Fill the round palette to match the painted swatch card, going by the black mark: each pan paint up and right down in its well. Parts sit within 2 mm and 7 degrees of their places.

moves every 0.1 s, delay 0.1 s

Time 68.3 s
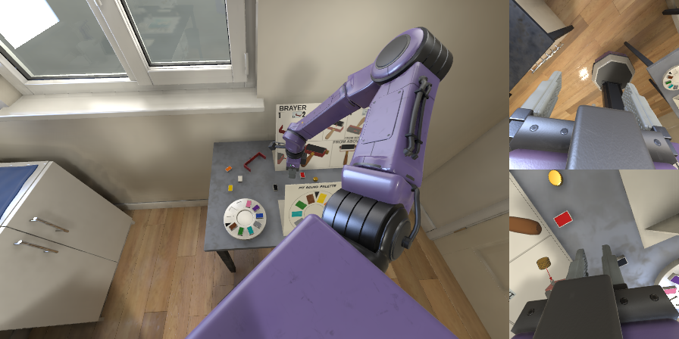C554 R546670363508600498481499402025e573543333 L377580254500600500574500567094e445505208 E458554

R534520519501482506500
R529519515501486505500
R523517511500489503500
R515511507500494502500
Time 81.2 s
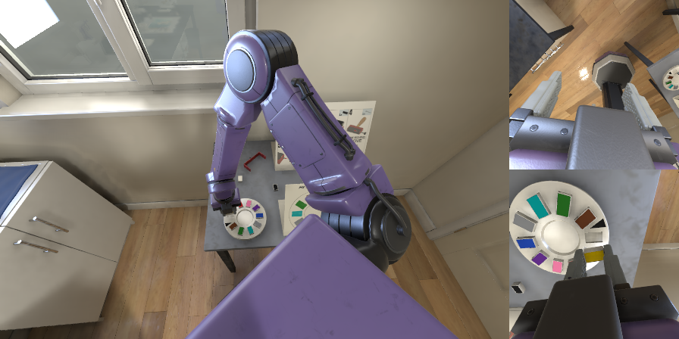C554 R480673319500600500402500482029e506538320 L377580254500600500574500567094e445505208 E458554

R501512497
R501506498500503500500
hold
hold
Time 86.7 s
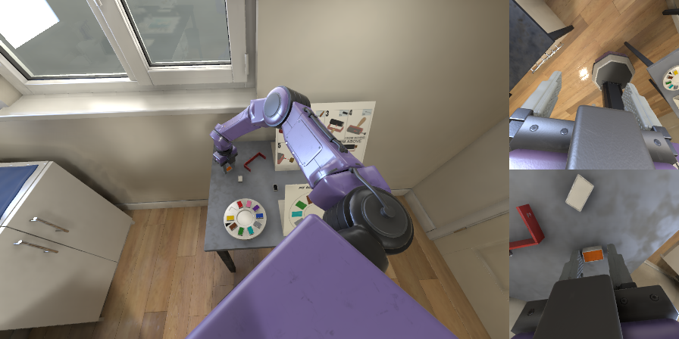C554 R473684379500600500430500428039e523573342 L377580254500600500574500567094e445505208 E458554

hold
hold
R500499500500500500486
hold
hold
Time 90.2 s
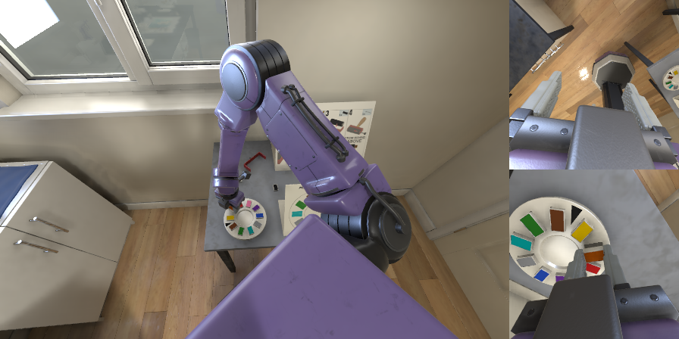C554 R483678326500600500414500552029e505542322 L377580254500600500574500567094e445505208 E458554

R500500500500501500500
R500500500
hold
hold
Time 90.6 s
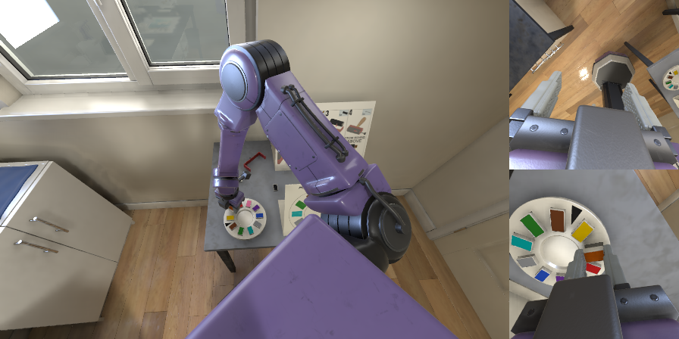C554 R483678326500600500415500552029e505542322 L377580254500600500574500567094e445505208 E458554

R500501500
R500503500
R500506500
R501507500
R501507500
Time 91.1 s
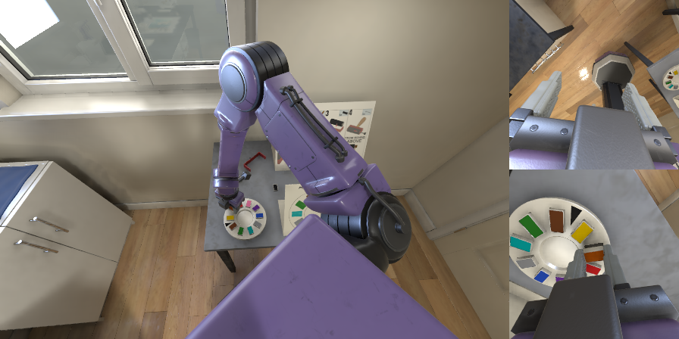C554 R483679326500600500415500552029e504542322 L377580254500600500574500567094e445505208 E458554

R500507500
R500506500
R500505500
R500503500
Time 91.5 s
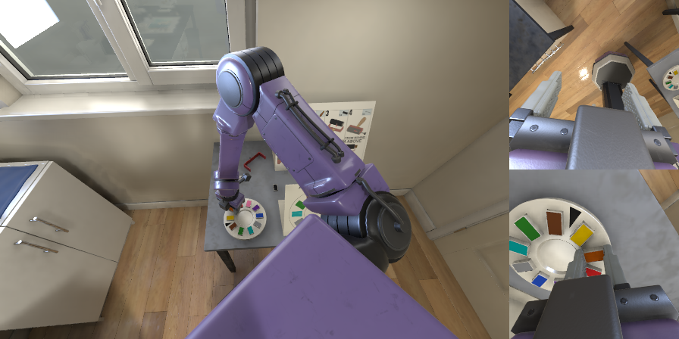C554 R483681326500600500415500552029e503545322 L377580254500600500574500567094e445505208 E458554

hold
R500500500
hold
hold
hold
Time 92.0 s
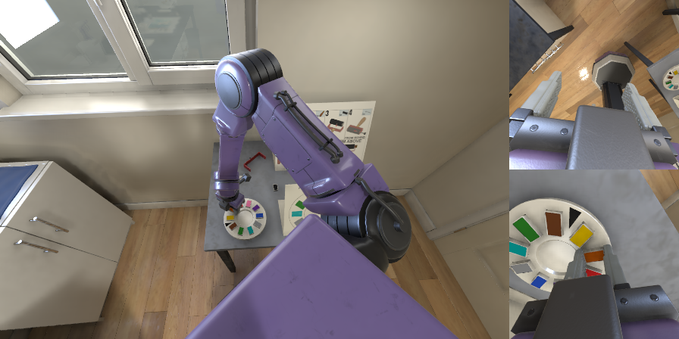C554 R483681326500600500415500552029e502545322 L377580254500600500574500567094e445505208 E458554

hold
hold
R500500500500500500514
R500500500500500500510
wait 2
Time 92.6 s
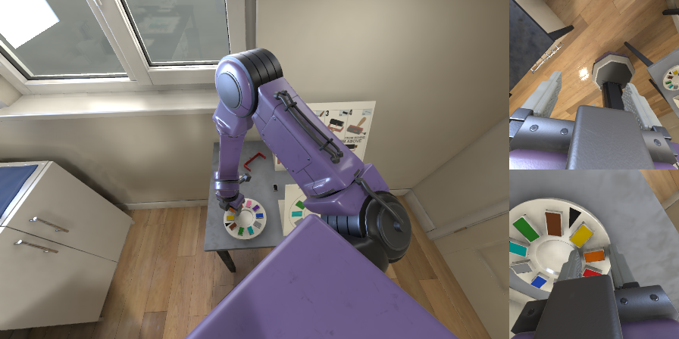C554 R483681326500600500415500552039e502545322 L377580254500600500574500567094e445505208 E458554

R500497500
R500491500
R502483499
R505476499
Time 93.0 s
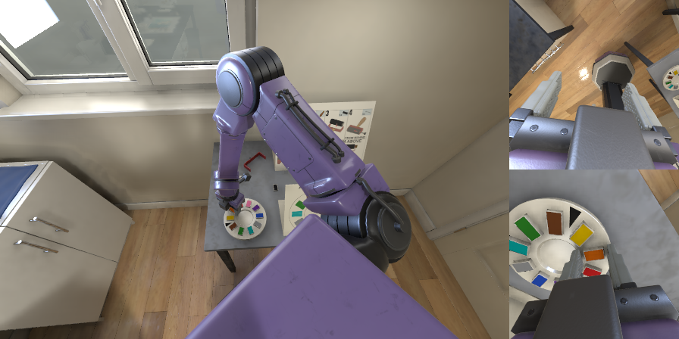C554 R483680326500600500415500552039e503544322 L377580254500600500574500567094e445505208 E458554

R511470497
R519464496
R525459494
R527454494
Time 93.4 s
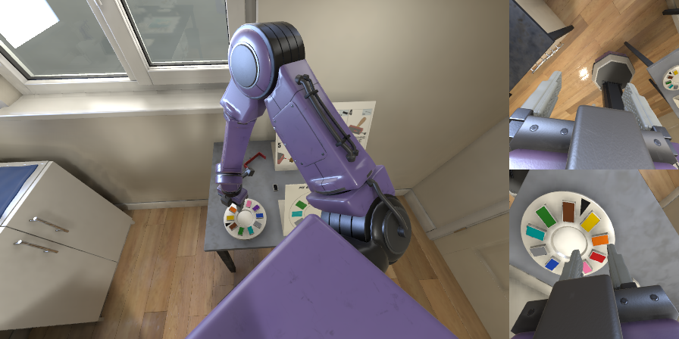C554 R487669325500600500415500552039e509535321 L377580254500600500574500567094e445505208 E458554

R524453494
R521456495
R517466496
R513481497
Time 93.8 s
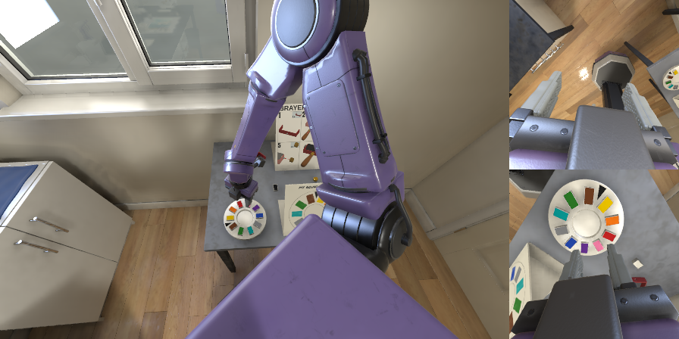C554 R495654323500600500415500552039e524522318 L377580254500600500574500567094e445505208 E458554

R508494498
hold
R501501500
hold
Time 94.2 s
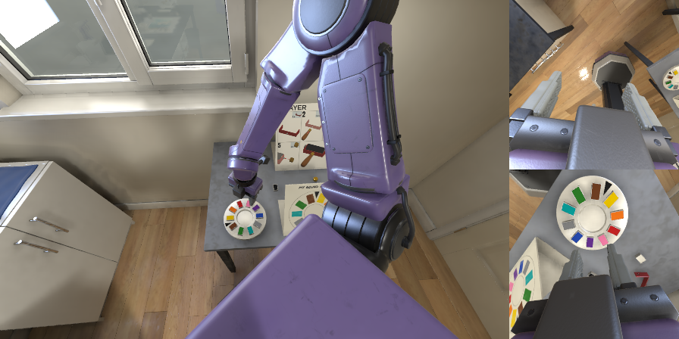C554 R498651323500600500415500552039e530519316 L377580254500600500574500567094e445505208 E458554

hold
hold
hold
hold
hold
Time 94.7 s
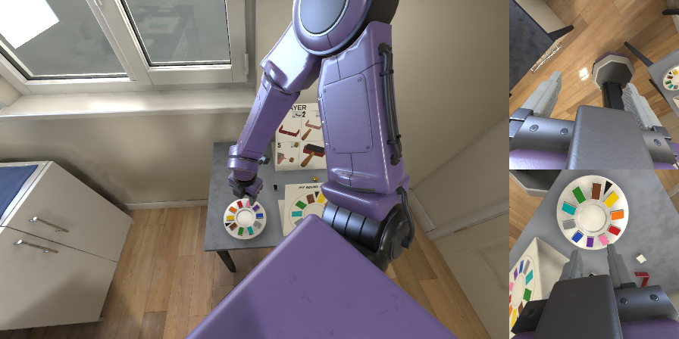C554 R498651323500600500415500552039e530519316 L377580254500600500574500567094e445505208 E458554

hold
hold
hold
hold
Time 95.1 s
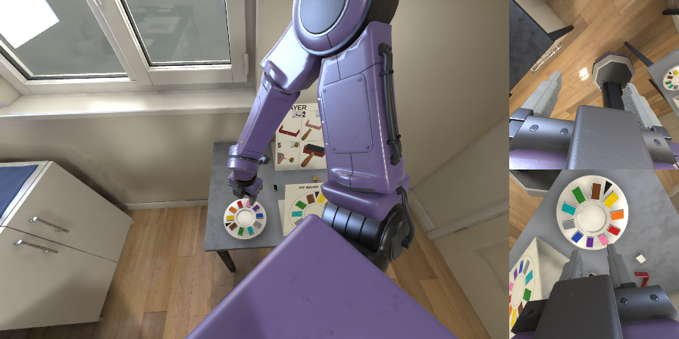C554 R498651323500600500415500552039e530519316 L377580254500600500574500567094e445505208 E458554

hold
hold
hold
hold
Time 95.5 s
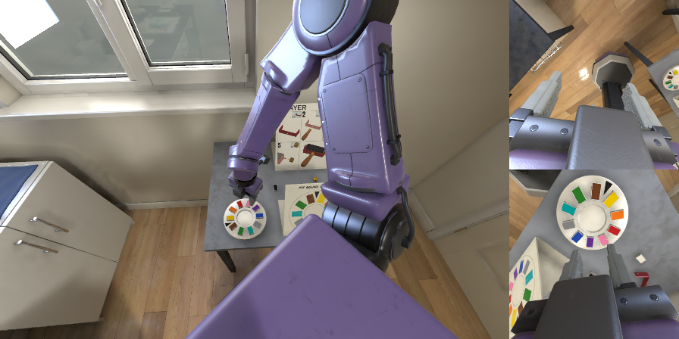C554 R498651323500600500415500552039e530519316 L377580254500600500574500567094e445505208 E458554

done
